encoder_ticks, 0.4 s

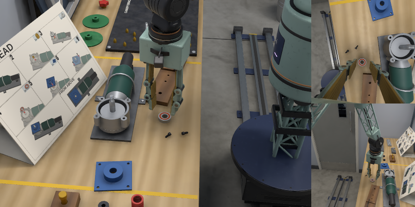R joints -43 40 114 0 25 -31, 547 476 64, 1 0 -100, 96 -28 1, 56. Torso joints 164. Camera 485 1420 889, 7 -75 -66, -100 -9 0
1562,2509,3343,2044,2336,1699,56,164

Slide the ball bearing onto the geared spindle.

1562,2517,3348,2051,2326,1692,56,164
